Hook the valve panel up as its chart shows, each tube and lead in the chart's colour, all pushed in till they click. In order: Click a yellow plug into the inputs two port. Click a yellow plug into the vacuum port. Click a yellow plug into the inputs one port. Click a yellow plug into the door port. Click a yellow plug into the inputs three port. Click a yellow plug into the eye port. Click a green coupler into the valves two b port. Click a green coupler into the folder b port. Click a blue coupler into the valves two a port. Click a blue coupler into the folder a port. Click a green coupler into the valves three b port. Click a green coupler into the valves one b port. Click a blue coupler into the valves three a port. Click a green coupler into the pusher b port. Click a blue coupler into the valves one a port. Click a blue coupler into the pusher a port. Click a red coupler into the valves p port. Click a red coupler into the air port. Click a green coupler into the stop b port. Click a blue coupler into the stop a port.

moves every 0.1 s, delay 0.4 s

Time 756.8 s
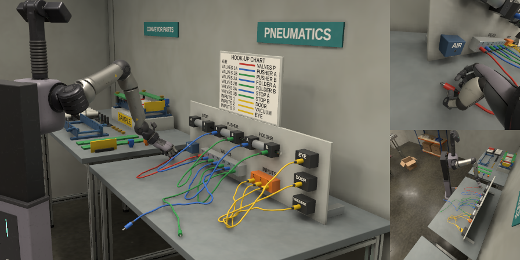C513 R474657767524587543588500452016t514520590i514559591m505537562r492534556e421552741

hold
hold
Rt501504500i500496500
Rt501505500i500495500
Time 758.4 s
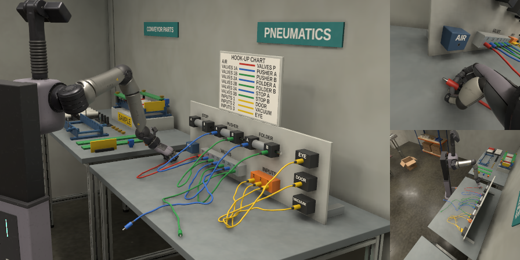C513 R474661767524587544588500452005t515526591i515550592m506537562r492534555e421555741

Rr500500498
Rt503523485i505478484m500500497r500500498
hold
Rt504523485i505478483m500500498r500500498
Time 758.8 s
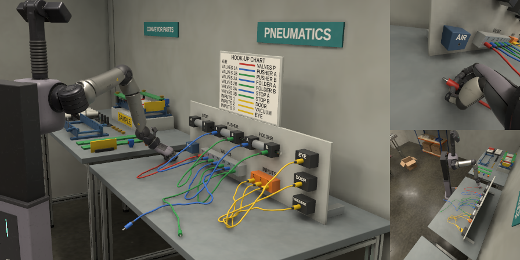C513 R474661767524587544588500452002t515528589i516547591m506537558r492534553e421556741

hold
Rm500501498r500501498
hold
hold
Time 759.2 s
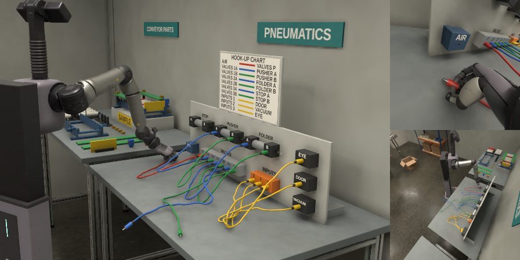C513 R474661767524587544588500452002t514528590i516548592m506537554r492534549e421555741

Rr500501499
hold
R499498500
R499495499
R497489498500502500500
R495482496499504500500
R491476494498508501500
R488472491498511501500
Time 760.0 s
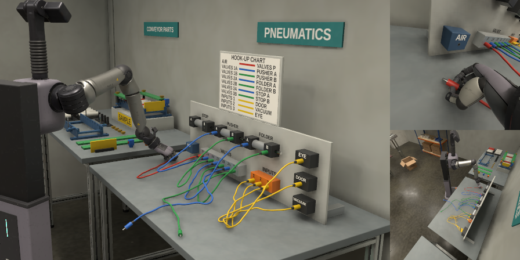C513 R474661767524587544588500452002t514528590i516548592m506538552r492535547e421555741

R487471489497514502500
R489474486497517502500
R493479484497519503500
R497486482497520503500
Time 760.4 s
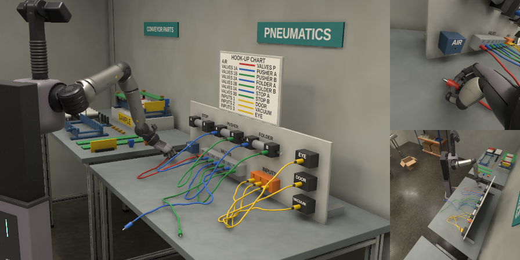C513 R473655766526587541585500447002t514528590i516548592m506538552r492535547e418549741

R501491481496521504500
R504495481496521504500
R508498485497520504500
R513502491498517503500
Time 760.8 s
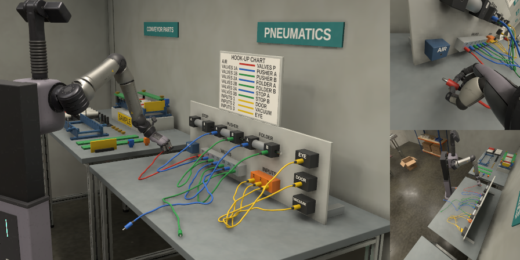C513 R470647761531589533573500431002t514528590i516548592m506538552r492535547e416542739

R518505499498513503500
R522506506
R522505510499504501500
R517502509
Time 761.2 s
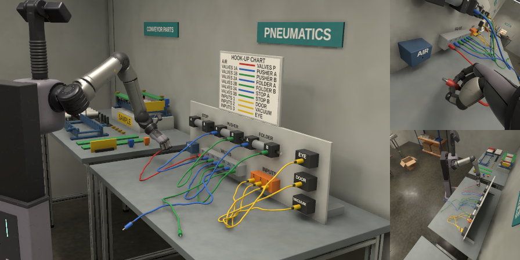C513 R472646754533592522554500416002t514528590i516548592m506538552r492535547e422542735

R511500507
hold
R501499501
hold
